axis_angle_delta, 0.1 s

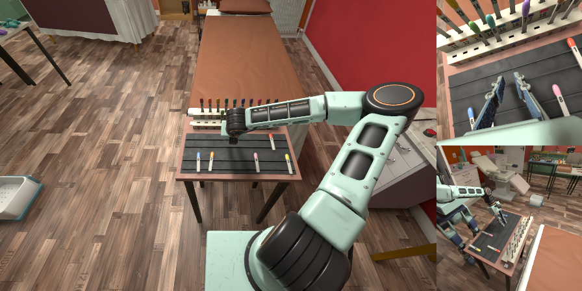R 527 77 71, 48 -1 -88, -5 -100 -1, 27. Base. Camera -6 136 714, 61 0 -80, 0 -100 0

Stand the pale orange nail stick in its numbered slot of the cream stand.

position: -2.5 2.3 -0.1; rotation: 0.04 1.00 -0.05 10.5
base: 0.0 0.0 0.0
